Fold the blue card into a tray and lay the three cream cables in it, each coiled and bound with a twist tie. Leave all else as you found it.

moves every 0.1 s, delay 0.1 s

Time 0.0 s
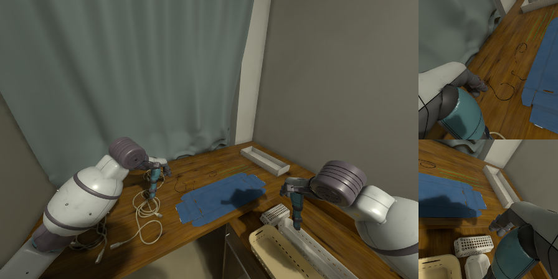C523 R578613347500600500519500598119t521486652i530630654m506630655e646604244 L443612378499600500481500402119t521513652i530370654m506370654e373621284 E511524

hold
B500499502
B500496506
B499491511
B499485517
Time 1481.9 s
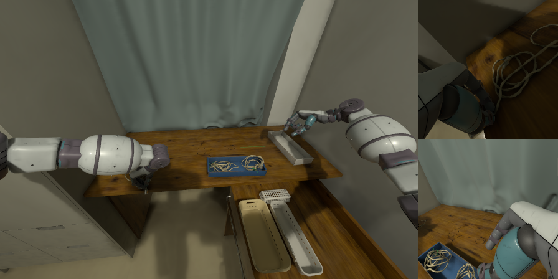C535 R609599410434572478461492592016t521533653i523584655m509554593e639584290 L413658369497600500600503504000t522444651i530425653m506436654e366552306 E500535

L503490497
L504486496
L504485496t500498499i500501500m500502499
L504486497t500497499
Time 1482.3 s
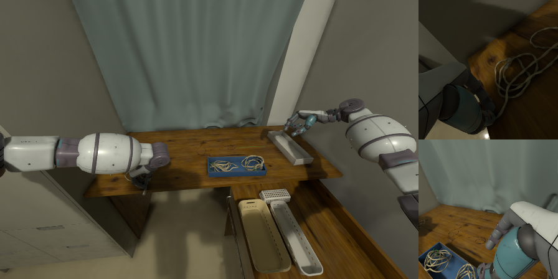C535 R609598410434572478461491592016t521533653i523584655m509554593e639584290 L414655368497600500600503504000t522444651i530425653m506436654e365550306 E500535

L504487497t500496499i500502500
L503492498t500495499m500503499
Lt500495498i500503499
Lt500497499i500501499m500502499
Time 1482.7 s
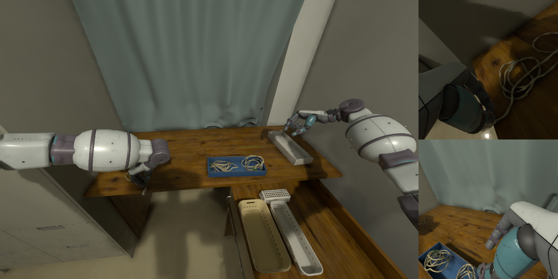C535 R609598410434572478461491592016t521533653i523584655m509554593e639584290 L416650366497600500600503504000t522443651i530426654m506436654e364548305 E500535

Lt499502501i500498501m501500500
Lt499503501i500498501
L498502504500499500500t499506501i500498501m500497500e502497502
L495503507t499512501i500499500m500491500
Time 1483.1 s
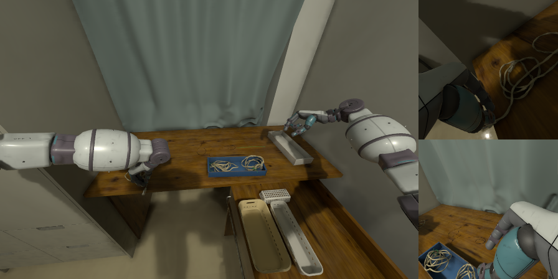C535 R609599410434572478461492592016t521533653i523584655m509554593e639584290 L416650366497600500600503505000t522444652i530424654m506436654e364548305 E500535

L494504509500499500500t499517501i500498500m500486501
L494504509500499500500m500489501
L494504510500498500500
L494504509
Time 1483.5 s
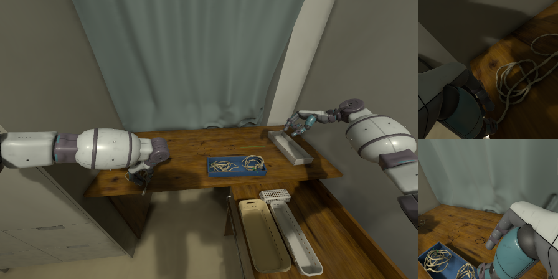C535 R609599410434572478461492592016t521533653i523584655m509554593e639584290 L413651370497600500600503506016t521460653i530422654m506423655e365548306 E500535

L494505508500499500500
L495506507
L496509505
L498511503
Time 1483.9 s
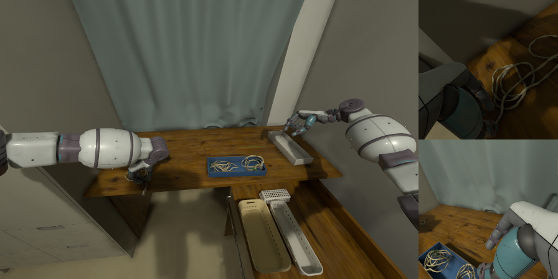C535 R609599410434572478461492592016t521533653i523584655m509554593e639584290 L411653374497600500600503508018t521461653i530422654m506423655e366550307 E500535

L499513501
L500513501
L500509500
Le502499502
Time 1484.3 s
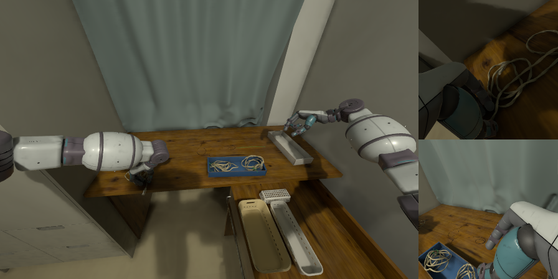C535 R609599410434572478461492592016t521533653i523584655m509554593e639584290 L411658374497600500600503508018t521461653i530422654m506423655e367552308 E500535

hold
Lt500499500i500501500m500503499
Lt500496500i500504500m500506499
hold
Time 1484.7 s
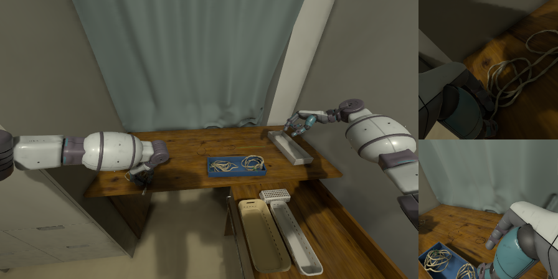C535 R609599410434572478461492592016t521533653i523584655m509554593e639584291 L411658374497600500600503508017t521460653i530423654m506424655e367552308 E500535

Li500504500m500505500
Lt500496500i500504500m500504500
Lt500495500i500504500m500504500
Li500504500m500505500
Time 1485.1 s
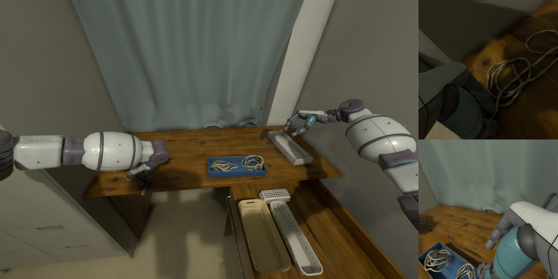C535 R609599410434572478461492592016t521533653i523584655m509554593e639584291 L411658374497600500600503508009t521459653i530428654m506430654e367552308 E500535

Lt500494500i500505500m500504500
Lt500493499i500505500m500505500
Lt500493499i500505500m500505500
Lt500492499i500506500m500505500
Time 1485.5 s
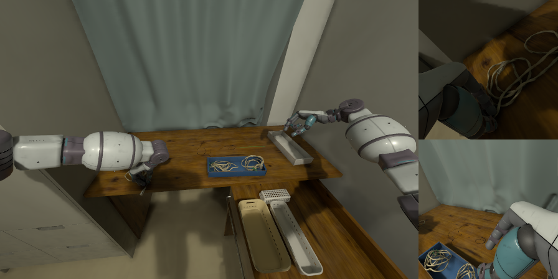C535 R609599410434572478461491592016t521533653i523584655m509554593e639584291 L411658374497600500600503508002t521456654i530432655m506435654e367552308 E500535

Li500506499m500503500
Lt500493499i500506499
Lt500491499
Lt500493498
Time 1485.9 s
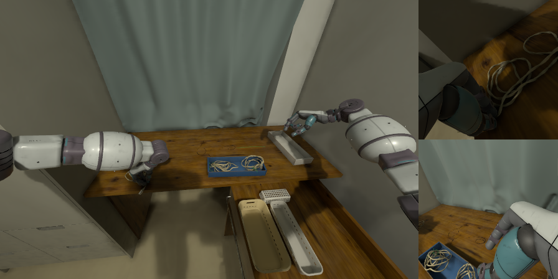C535 R609599410434572478461491592016t521533653i523584655m509554593e639584291 L411658374497600500600503508000t521453654i530436655m506439655e367552308 E500535

Lt501488496i499508497m500503498
Lt501484495i499512496m500504498
Lt501484495
hold
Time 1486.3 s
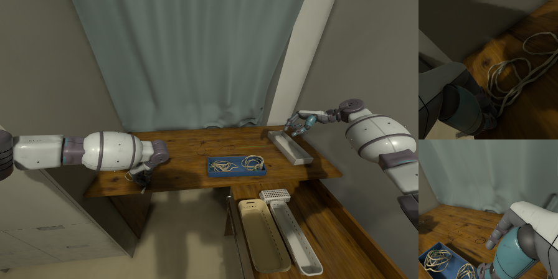C535 R609599410434572478461492592016t521533653i523584655m509554593e639584291 L411658374497600500600503508000t521451654i530436655m506440654e367552308 E500535

hold
hold
hold
hold
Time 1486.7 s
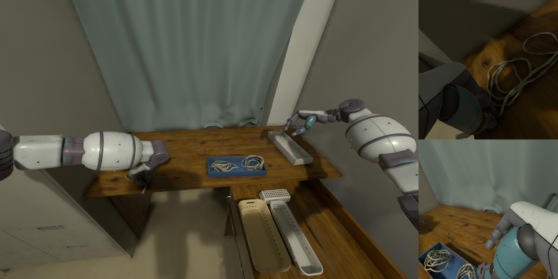C535 R609599410434572478461491592016t521533653i523584655m509554593e639584291 L411658374497600500600503508000t521451654i530437655m506440654e367552308 E500535

hold
hold
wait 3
L508503496
L516503491
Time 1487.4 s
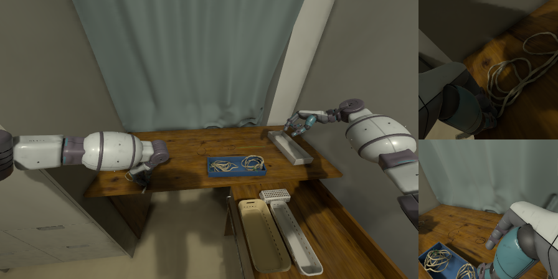C535 R609599410434572478461491592016t521533653i523584655m509554593e639584291 L411658374497600500600503508000t521451654i530437655m506440654e367552308 E500535

L520503488499502500500
L518503486499504500500
L516503484499505500500e502499502
L512503483500504500500
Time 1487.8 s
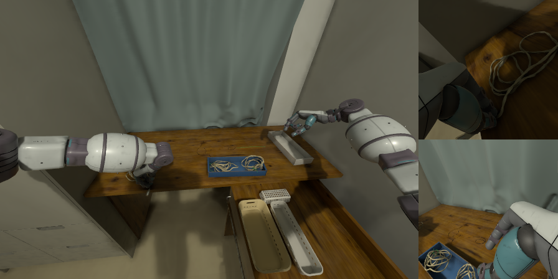C535 R609599410434572478461492592016t521533653i523584655m509554593e639584290 L418658370497600500600503505000t522450654i530436655m506440654e369553309 E500535

L507503489t501493497i499504498m500497500
L502502495499501499500t500506498i499491500m500491499
Lt500516500i499483500m500478502
L500500499t500517500i500483499m500481501
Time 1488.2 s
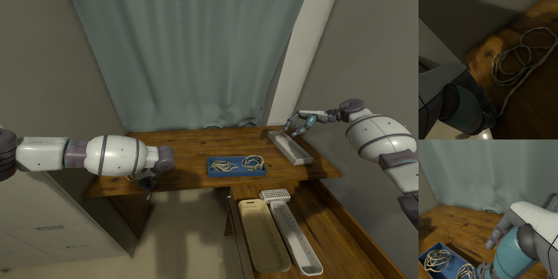C535 R609598410434572478461492592016t521533653i523584655m509554593e639584290 L421658366498600501600502502000t521451653i530434655m506438654e368552309 E500535

L500499499500500499500t500516500i500483499m500486501
Lt500504500i500499499m500502499
L500498499500500499500t500499500i500502500m500501500
L500496499500501499500t500499501i500501501m500498500
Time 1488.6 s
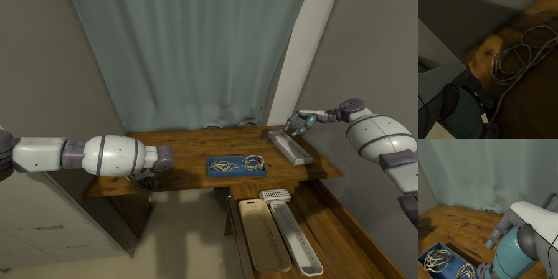C535 R609598410434572478461492592016t521533653i523584655m509554593e639584290 L421658366499600500600501501029t521468653i530416654m505419655e368552308 E500535

L500492496500502499500t500503500i500496500m500493500
L501490493501503499500
L501490487505504500500i500497500
L500494481509504500500
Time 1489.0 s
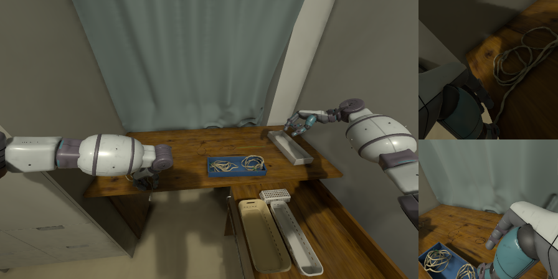C535 R609598410434572478461492592016t521533653i523584655m509554593e639584290 L421655364500600501600500499032t521468653i530416654m505416654e365551306 E500535

L501498475513505499500e482498482
L501500475514505499500e483500482
L501500483510503499500e489501488
hold
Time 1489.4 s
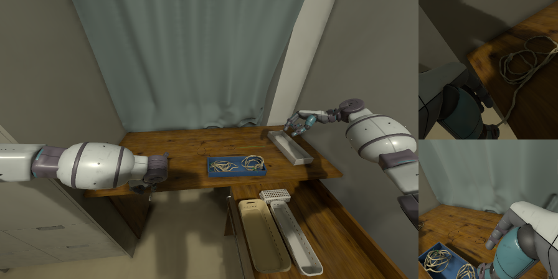C535 R609598410434572478461491592016t521533653i523584655m509554593e639584290 L422653356502598518600500492034t521469653i530415655m505415654e359550300 E500535

L500501500500500500500
hold
L501501501499500500500t500498500i500502500m500502500
L502502503496498500500i500501500m501500500
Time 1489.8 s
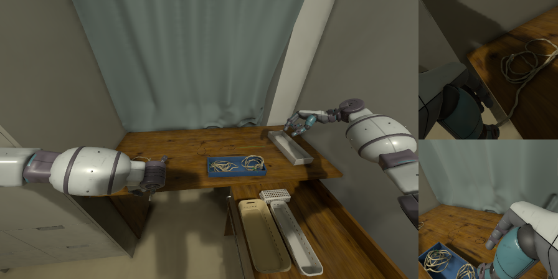C535 R609598410434572478461492592016t521533653i523584655m509554593e639584290 L422653354502598521600500491034t521469653i530415655m505415654e357550298 E500535

L503504507493496500500t500495499i500503499m500501499
L504506509492495501500t500499500i500502500m500501500
L504507509493496501500i500501500m500501500
L503507507495497500500t500496500i500503500m500501500
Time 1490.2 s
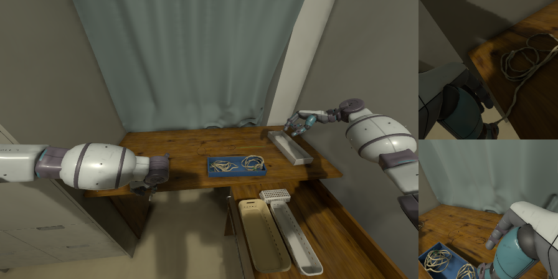C535 R609598410434572478461491592016t521533653i523584655m509554593e639584291 L423655356501599513600500495028t522466653i530417654m506416654e361551302 E500535

L502507504496497500500t501491498i500506498m500503499
L501509501t500499500i500501500m500502500
L500510501t500499500i500501500m500501500
L500511501t499505501i500497501
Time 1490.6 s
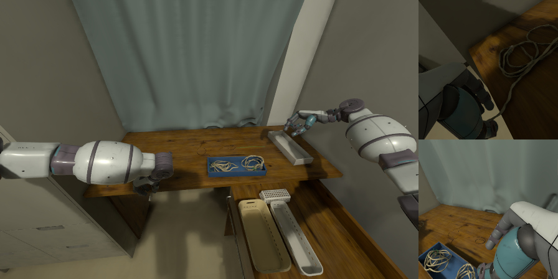C535 R609598410434572478461492592016t521533653i523584655m509554593e639584290 L424658358500600507600500500020t522461652i530422653m506418654e364553305 E500535

L500510501
Le502500502
L500502499
hold
